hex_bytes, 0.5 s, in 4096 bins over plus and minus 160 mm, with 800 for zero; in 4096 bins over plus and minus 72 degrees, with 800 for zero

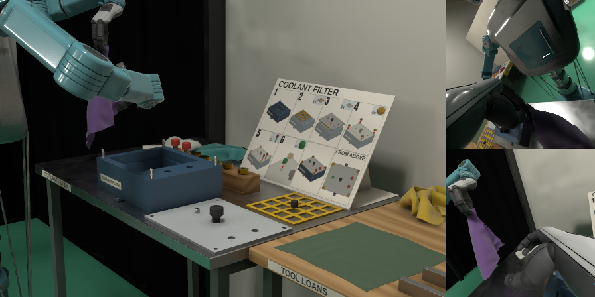R -255 299 1708, -67 47 57, 60 -9 79, 55, tips 15 12 125, 21 82 125, 4 82 125. L -361 163 1894, -2 100 -9, 21 9 97, 0, tips 16 -41 123, 21 -55 125, 4 -56 124. Base. Camera 511, 0 24 97, 100 0 0

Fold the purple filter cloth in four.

8008008008008008006D5800800800800800800800800800800800800800800800FFF800800800800800800800800800800800800
